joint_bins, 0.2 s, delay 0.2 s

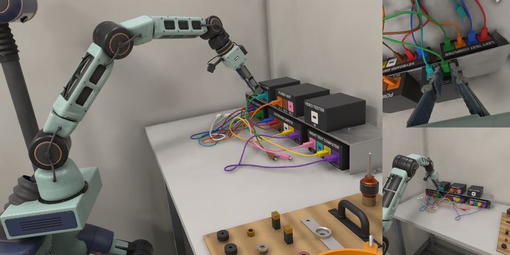R joints -11 36 27 65 -31 53 30, 694 291 137, 52 11 -85, -21 98 0, 20. Torso joints 144. Base. Camera 463 -976 444, -2 95 -32, 99 -3 -14

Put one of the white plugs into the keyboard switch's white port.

129 120 130 129 131 134 127 37 128 128 128 128
